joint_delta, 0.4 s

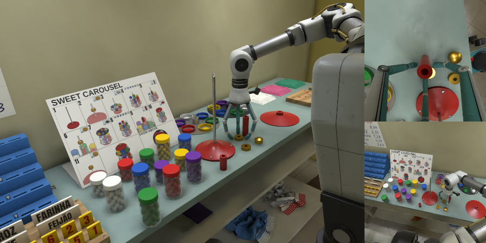R joints 112 59 -123 105 -86 70 93, 487 -266 13, 0 0 -100, -65 76 0, 52, tips 0 -33 199, 28 16 199, -28 16 199. Torso joints 287. Base. Camera -92 547 527, 68 -61 -41, -68 -73 -6

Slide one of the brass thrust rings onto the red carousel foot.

R500500500500500500500468t500515500i491495500m510494500
